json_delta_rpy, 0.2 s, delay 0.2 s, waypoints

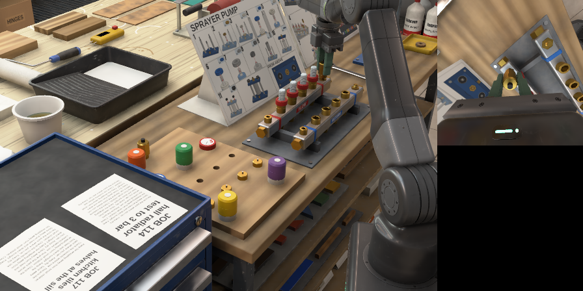R 292 -624 102, 0 0 -100, -54 84 0, 29. Base. Camera 230 1045 846, 19 -83 -53, -97 -22 0

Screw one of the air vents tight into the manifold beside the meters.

{"arm": {"position": {"x": 0.2, "y": 0.3, "z": 0.4}, "rotation": {"roll": 0.0, "pitch": 0.0, "yaw": -18.3}, "grip": 0.20}}
